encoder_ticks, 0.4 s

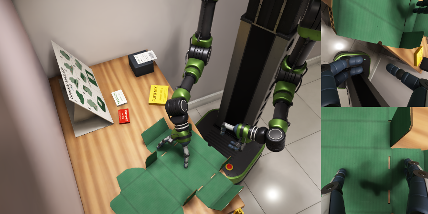R joints -20 5 90 32 -63 93, 565 -15 19, 43 -3 -90, 0 -100 3, 126, tips 0 -75 145, 12 74 147, -12 75 146. L joints 19 -18 108 74 -102 79, 363 127 51, 15 -55 -82, 0 -83 55, 47, tips 0 32 129, 12 -31 131, -12 -32 131. Torso joints 658. Base. Camera 1060 364 1158, -46 -41 -79, -66 75 -1
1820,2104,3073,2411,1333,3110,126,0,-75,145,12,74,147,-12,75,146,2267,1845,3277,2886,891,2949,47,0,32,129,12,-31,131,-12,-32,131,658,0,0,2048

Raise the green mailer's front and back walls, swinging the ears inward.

1813,2109,3051,2391,1339,3118,118,0,-72,147,12,74,146,-12,73,147,2148,1870,3241,2910,948,3026,47,0,33,129,12,-31,131,-12,-32,131,658,0,0,2048
